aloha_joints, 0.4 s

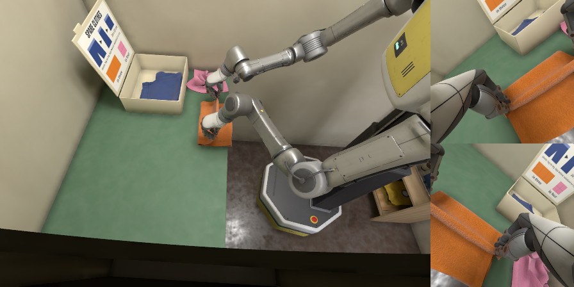R joints 30 14 -38 77 14 -65 31, 672 -105 864, -13 -3 -99, 97 22 -13, 0, tips 17 42 135, 26 56 136, 6 55 136, -11 52 131. L joints 28 19 -50 86 7 -76 67, 629 109 865, -12 -2 -99, -98 -18 13, 0, tips 17 -41 135, 27 -55 136, 6 -55 136, -11 -51 132. Torso joints 912. Base. Camera 520 609 1654, 10 -49 -87, -97 -25 3
[0.495, 0.338, -0.879, 1.500, 0.115, -1.323, 1.169, 0.00, 0.017, -0.041, 0.135, 0.027, -0.055, 0.136, 0.006, -0.055, 0.136, -0.011, -0.051, 0.132, 0.517, 0.247, -0.671, 1.350, 0.252, -1.143, 0.544, 0.00, 0.017, 0.042, 0.135, 0.026, 0.056, 0.136, 0.006, 0.055, 0.136, -0.011, 0.052, 0.131, 0.912, 0.000, 0.000, 0.000]

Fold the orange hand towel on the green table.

[0.454, 0.333, -0.901, 1.503, 0.046, -1.288, 1.202, 0.00, 0.022, -0.077, 0.119, 0.020, -0.035, 0.127, 0.006, -0.043, 0.130, -0.011, -0.052, 0.132, 0.461, 0.253, -0.678, 1.376, 0.204, -1.088, 0.559, 0.00, 0.022, 0.079, 0.118, 0.020, 0.035, 0.127, 0.005, 0.044, 0.130, -0.011, 0.051, 0.131, 0.912, 0.000, 0.000, 0.000]
